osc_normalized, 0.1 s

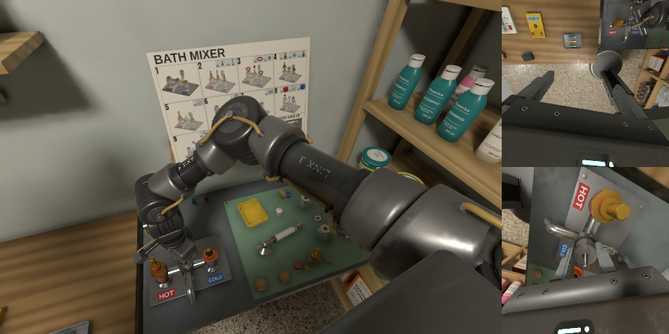R 488 -4 105, 0 0 -100, 89 45 0, 38. L 400 271 531, 0 0 -100, -39 -92 0, 110. Base. Head -27 43. Camera 124 -38 768, 65 -33 -69, -46 -89 0

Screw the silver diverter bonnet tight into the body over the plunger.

[0.000, 0.001, -0.002, -0.003, 0.002, -0.055, 0.49, 0.000, 0.000, 0.000, 0.000, 0.000, 0.000, -1.00, 0.000, 0.000, 0.000, 0.000, 0.000]
